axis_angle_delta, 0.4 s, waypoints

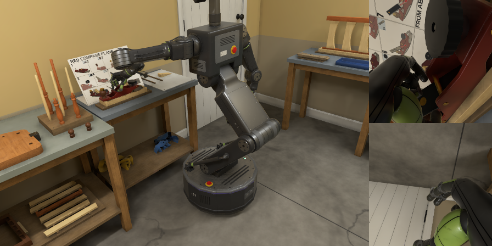R 181 -361 435, 81 -59 4, 15 13 -98, 70, tips 15 5 124, 24 89 125, 6 90 126, -10 40 66, -22 39 60. L 449 436 837, 3 68 -73, -100 3 -2, 34, tips 15 -13 109, 15 -80 111, 6 -44 74, -10 -41 64, -22 -39 59. Base. Camera -1033 1173 1443, 67 -57 -48, -68 -73 -7

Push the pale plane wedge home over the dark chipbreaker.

right position: 0.0 0.0 0.0; rotation: 0.91 0.40 0.00 0.1; gripper: 7.0; thumb: 0.0 0.0 0.0; index: 0.0 0.0 0.0; middle: 0.0 0.0 0.0; ring: 0.0 0.0 0.0; little: 0.0 0.0 0.0
left position: -0.1 -1.9 2.1; gripper: 3.4; thumb: 0.0 0.0 0.0; index: 0.0 0.0 0.0; middle: 0.0 0.0 0.0; ring: 0.0 0.1 0.2; little: 0.0 -0.1 0.0
